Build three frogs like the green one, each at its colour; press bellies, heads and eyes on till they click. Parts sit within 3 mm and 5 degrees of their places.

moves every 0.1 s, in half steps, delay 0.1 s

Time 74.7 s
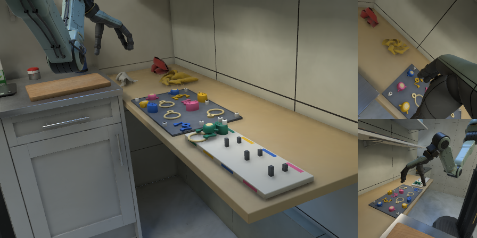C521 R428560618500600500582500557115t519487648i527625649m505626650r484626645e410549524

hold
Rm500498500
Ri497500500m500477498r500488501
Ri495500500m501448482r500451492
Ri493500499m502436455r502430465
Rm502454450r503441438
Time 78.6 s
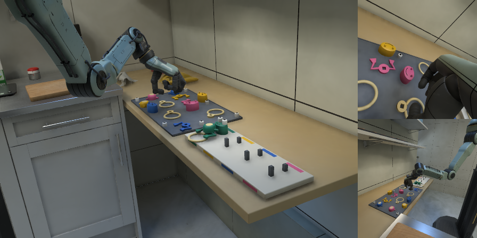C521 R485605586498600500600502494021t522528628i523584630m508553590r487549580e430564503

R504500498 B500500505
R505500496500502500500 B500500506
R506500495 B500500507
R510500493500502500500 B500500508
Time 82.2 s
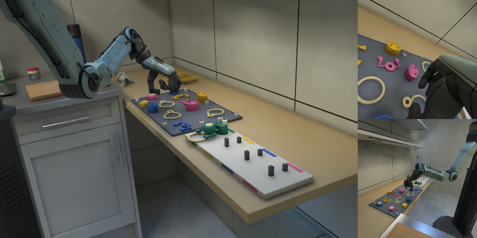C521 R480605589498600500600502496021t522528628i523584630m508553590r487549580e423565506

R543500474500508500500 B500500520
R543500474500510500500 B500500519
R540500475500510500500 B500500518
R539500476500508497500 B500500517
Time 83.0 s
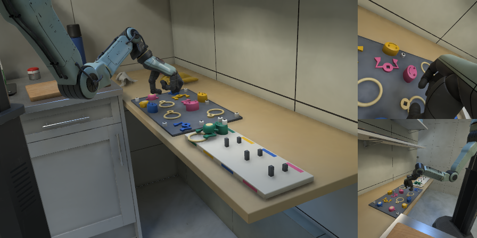C521 R482605588498600500600502495021t522528628i523584630m508553590r487549580e422565506

R530500482500506500500 B500500512
R529500484500506500500 B500500511
R526500484498506499500 B500500510
R522500486498504499500 B500500509
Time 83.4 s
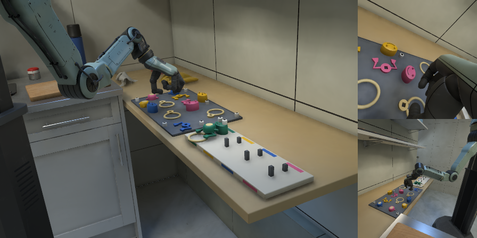C521 R484605587498600500600502494021t522528628i523584630m508553590r487549580e423565506

R519500487500504500500 B500500508
R518500488 B500500506
R516500492500504500500 B500500505
R513500492 B500500504
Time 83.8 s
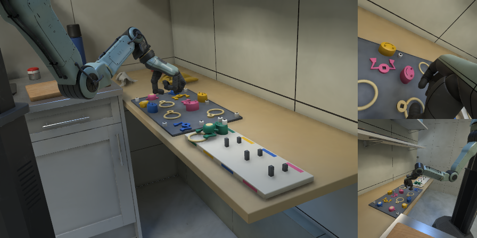C521 R485605586498600500600502494021t522528628i523584630m508553590r487549580e423565506

R510500493
R501500498
R490500503
R492500501 B502500500
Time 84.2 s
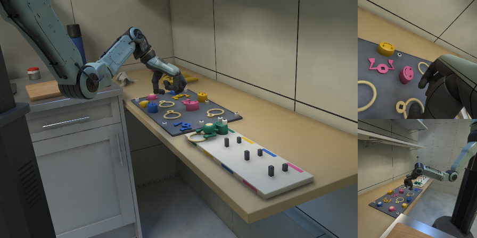C521 R485605586498600500600502493021t522528628i523584630m508553590r487549580e423565506

R496500495 B504500500
R499500492 B505500500
R498500489 B506500500
R496500485 B508500500
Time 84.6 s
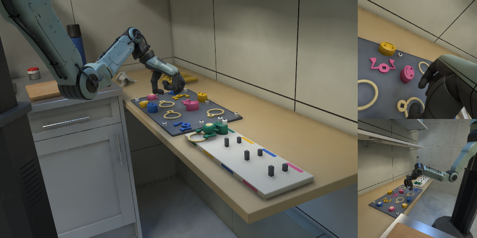C521 R484605586498600500600502493021t522528628i523584630m508553590r487549580e422566506

R494500484 B509500500
R494500481 B510500500
R494500478 B511500500
R494500478 B512500499
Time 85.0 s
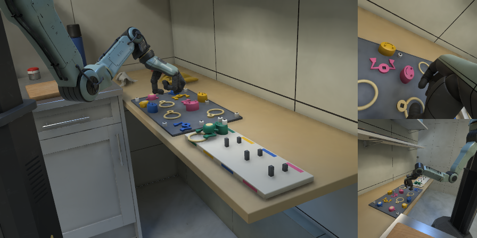C521 R484605586498600500600502493021t522528628i523584630m508553590r487549580e422568507

R493502475 B513500499
R493500473 B514500500
R493500473 B515500500
R493500473 B515500500
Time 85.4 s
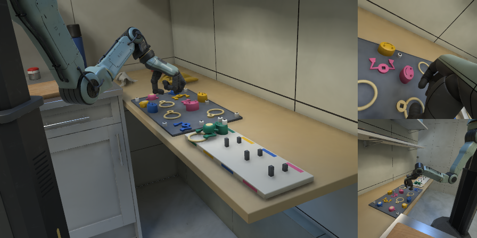C521 R484605586498600500600502493021t522528628i523584630m508553590r487549580e422570507

R491500471 B516500500
R490500469 B516500500
R490500469 B516500500
R490502469 B516500500
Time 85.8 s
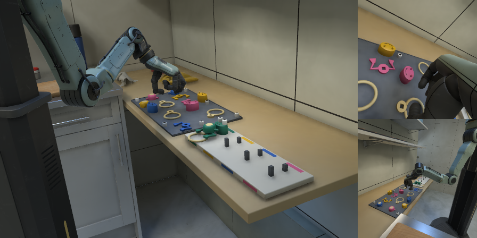C521 R485605586498600500600502493021t522528628i523584630m508553590r487549580e422572508

R489500470 B516500500
R491500471 B516500500
R492500470 B516500500
R493500473 B515500500
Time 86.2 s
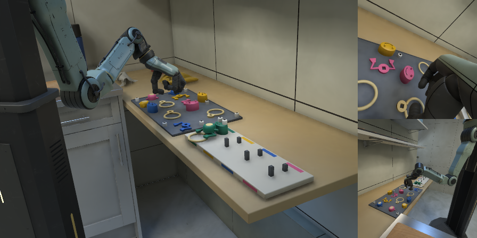C521 R484605586498600500600502493021t522528628i523584630m508553590r487549580e422574509

R493500473 B515500500
R493500473 B514500500
R493500475 B513500500
R494500478 B512500500
